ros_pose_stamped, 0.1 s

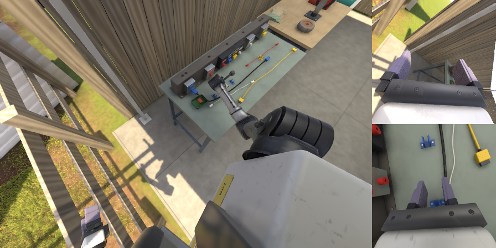R 280 -684 96, -19 -64 -75, -96 28 0, 34. L 412 276 280, 88 -41 -24, -14 -70 70, 94. Base. Head -57 69. Camera 190 -47 839, 20 -30 -93, -84 -54 0
right_pose: {position: {x: 0.2796, y: -0.6843, z: 0.0957}, orientation: {x: 0.559, y: -0.749, z: 0.213, w: 0.283}}
right_gripper: {position: 0.0341}
left_pose: {position: {x: 0.4119, y: 0.2761, z: 0.2804}, orientation: {x: 0.773, y: 0.144, z: 0.504, w: 0.356}}
left_gripper: {position: 0.0940}
base: {forward: 0.0000, left: 0.0000, turn_left: 0.000}
head: {pan: -0.999, tilt: 1.200}

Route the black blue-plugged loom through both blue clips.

right_pose: {position: {x: 0.2591, y: -0.7373, z: 0.0929}, orientation: {x: 0.539, y: -0.755, z: 0.218, w: 0.303}}
right_gripper: {position: 0.0371}
left_pose: {position: {x: 0.4121, y: 0.2758, z: 0.2803}, orientation: {x: 0.773, y: 0.145, z: 0.504, w: 0.356}}
head: {pan: -0.996, tilt: 1.200}
